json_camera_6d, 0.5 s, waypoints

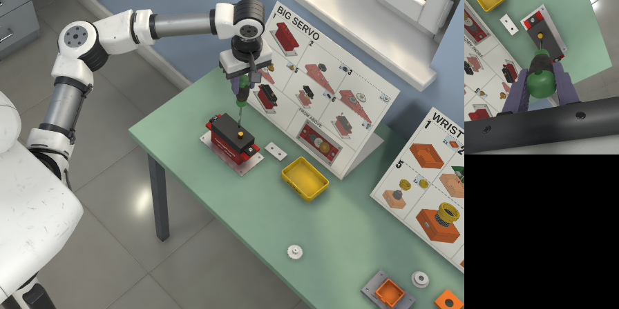R 26 -164 1529, -4 53 85, -90 34 -26, 31. Camera 1494, 5 -54 -84
{"arm": {"position": [0.026, -0.164, 1.529], "rotation": [0.427, 0.775, -0.465, -0.903, 0.342, -0.260], "gripper": 0.031}}

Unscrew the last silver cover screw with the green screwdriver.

{"arm": {"position": [0.050, -0.143, 1.515], "rotation": [-0.558, 0.690, -0.460, -0.828, -0.493, 0.266], "gripper": 0.022}}
